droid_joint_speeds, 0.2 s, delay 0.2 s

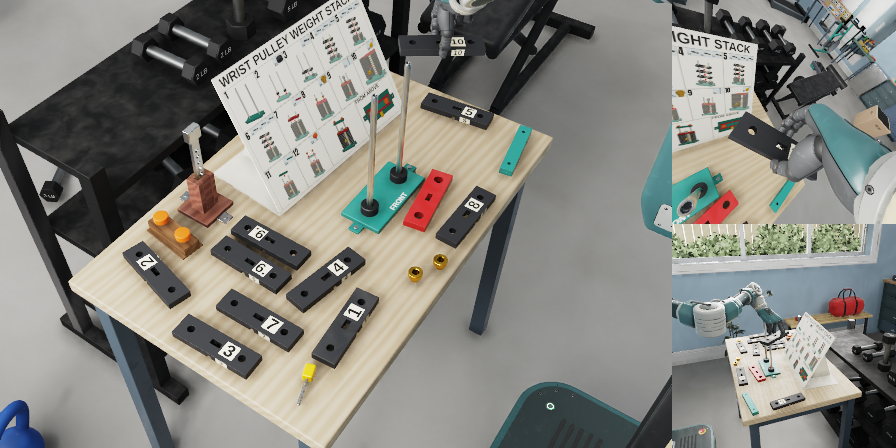R joints 81 48 -81 107 47 -104 108, 573 -221 278, 6 2 -100, 57 -82 2, 40, tips 14 18 124, 24 73 125, 7 73 125, -10 43 56, -22 41 51. Torso joints 728. Base. Camera 54 882 1108, 38 -55 -75, -82 -57 0

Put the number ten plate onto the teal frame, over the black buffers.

[0.26, -0.19, 0.00, -0.01, 0.21, 0.20, -0.49, 0.74, 0.000, 0.000, 0.000, 0.000, 0.000, 0.000, 0.000, 0.000, 0.000, 0.000, 0.000, 0.000, 0.000, 0.000, 0.000, -0.012, 0.000, 0.000, 0.00]
